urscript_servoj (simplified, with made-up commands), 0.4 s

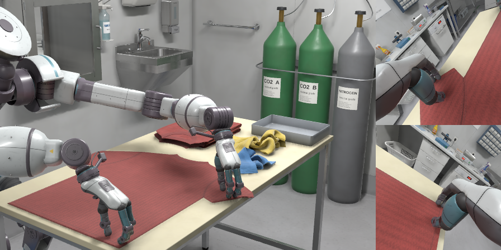R joints 126 35 -94 82 61 -58 50, 959 -126 26, 4 0 -100, 99 12 4, 43, tips 21 26 153, 30 89 155, 6 89 154. L joints 110 43 -64 65 77 -60 -7, 992 332 22, 3 -1 -100, -90 42 -3, 42, tips 21 -27 153, 30 -89 155, 6 -89 154. Torso joints 271. Base. Camera 2039 -984 764, -65 70 -29, 73 68 0
right: servoj([2.2030, 0.6164, -1.6348, 1.4392, 1.0633, -1.0115, 0.8657])
right: rq_move(164)
right: set_thumb([0.021, 0.026, 0.153])
right: set_index([0.030, 0.089, 0.155])
right: set_middle([0.006, 0.089, 0.154])
left: servoj([1.9267, 0.7448, -1.1199, 1.1424, 1.3520, -1.0405, -0.1260])
left: rq_move(165)
left: set_thumb([0.021, -0.027, 0.153])
left: set_index([0.030, -0.089, 0.155])
left: set_middle([0.006, -0.089, 0.154])
set_torso([0.271])
set_base([0.000, 0.000, 0.0000])

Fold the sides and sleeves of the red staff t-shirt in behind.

right: servoj([2.1941, 0.6138, -1.6351, 1.4326, 1.0579, -1.0047, 0.8655])
right: set_thumb([0.022, 0.026, 0.153])
right: set_middle([0.006, 0.090, 0.155])
left: servoj([1.9207, 0.7407, -1.1188, 1.1333, 1.3520, -1.0344, -0.1327])
left: rq_move(163)
left: set_thumb([0.021, -0.026, 0.153])
left: set_middle([0.006, -0.090, 0.154])
